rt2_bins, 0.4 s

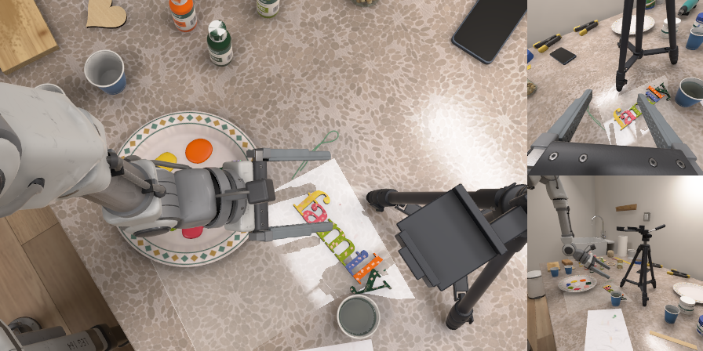R 584 -38 851, 77 -32 -56, -51 -83 -22, 80. Camera 438 -121 1634, 12 18 -98, 84 -55 0

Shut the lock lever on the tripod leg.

0 115 135 142 128 128 128 0
